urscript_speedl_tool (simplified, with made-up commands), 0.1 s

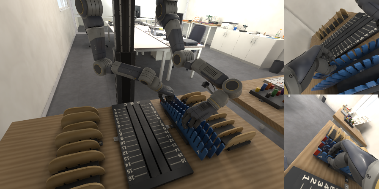R 171 476 617, 13 99 4, 94 -14 32, 7, tips 16 39 122, 24 61 125, 6 60 125, -10 40 65, -21 39 58. L 243 446 406, -13 99 -5, 94 14 31, 14, tips 15 -32 125, 23 -61 125, 7 -61 125, -10 -40 66, -21 -39 59. Base. Camera 517, 4 58 82, 100 -6 0

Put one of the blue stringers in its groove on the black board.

right: speedl(in_tool([-0.006, 0.005, 0.004, 0.00, 0.00, 0.00]), a=5)
right: rq_move(199)
right: set_thumb([0.000, 0.000, 0.000])
right: set_index([0.000, 0.000, 0.000])
right: set_middle([0.000, 0.000, 0.000])
right: set_ring([0.000, 0.000, 0.000])
right: set_little([0.000, 0.000, 0.000])
left: speedl(in_tool([-0.007, 0.007, 0.004, 0.00, 0.00, 0.00]), a=5)
left: rq_move(215)
left: set_thumb([0.000, 0.000, 0.000])
left: set_index([0.000, 0.000, 0.000])
left: set_middle([0.000, 0.000, 0.000])
left: set_ring([0.000, 0.000, 0.000])
left: set_little([0.000, 0.000, 0.000])
set_base([0.000, 0.000, 0.00])
